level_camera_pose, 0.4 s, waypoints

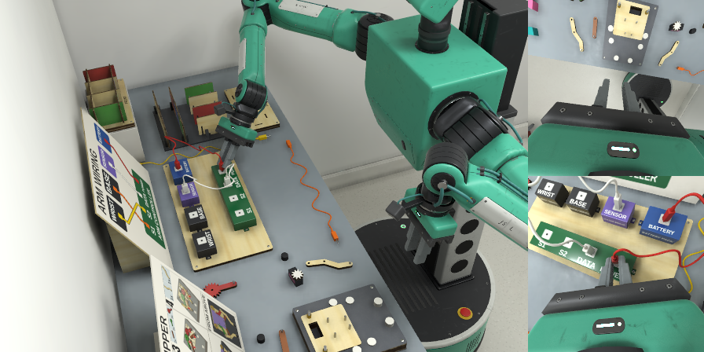R -179 1080 1263, -43 77 -48, -75 0 67, 11. L 244 883 742, -13 99 -4, -31 -1 95, 25. Base. Camera 1143, -4 67 74, 100 6 0
R455770566457577452425500567011 L561721436487599496469499595025 B500500500

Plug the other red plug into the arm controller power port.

R455774566458577453425500567000
